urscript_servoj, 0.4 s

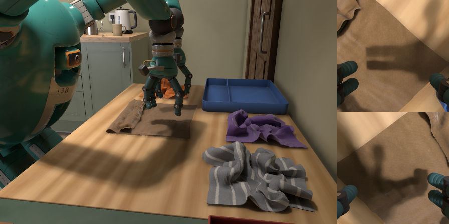R joints 142 52 -118 108 111 -58 -75, 476 -91 67, 0 0 -100, -84 55 0, 86, tips 0 -52 146, 12 49 147, -12 52 147. L joints 144 49 -120 107 114 -56 -76, 478 79 68, 0 1 -100, 84 55 0, 86, tips 0 54 146, 12 -50 147, -12 -50 146. Torso joints 367. Base. Camera 614 -861 318, -15 93 -32, 99 16 -1
servoj([2.4744, 0.9141, -2.0523, 1.8912, 1.9334, -1.0064, -1.3132]) # right
rq_move(82) # right
set_thumb([0.000, -0.052, 0.146]) # right
set_index([0.012, 0.049, 0.147]) # right
set_middle([-0.012, 0.052, 0.147]) # right
servoj([2.5124, 0.8582, -2.0903, 1.8621, 1.9837, -0.9806, -1.3207]) # left
rq_move(80) # left
set_thumb([0.000, 0.054, 0.146]) # left
set_index([0.012, -0.050, 0.147]) # left
set_middle([-0.012, -0.050, 0.146]) # left
set_torso([0.367])
set_base([0.000, 0.000, 0.0000])

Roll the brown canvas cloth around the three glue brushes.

servoj([2.4788, 0.9083, -2.0782, 1.8554, 1.9570, -0.9961, -1.1308]) # right
rq_move(104) # right
set_thumb([0.000, -0.047, 0.146]) # right
set_index([0.012, 0.042, 0.147]) # right
set_middle([-0.012, 0.046, 0.147]) # right
servoj([2.5313, 0.8456, -2.1375, 1.8296, 2.0258, -0.9553, -1.1477]) # left
rq_move(106) # left
set_thumb([0.000, 0.046, 0.146]) # left
set_index([0.012, -0.043, 0.146]) # left
set_middle([-0.012, -0.043, 0.146]) # left
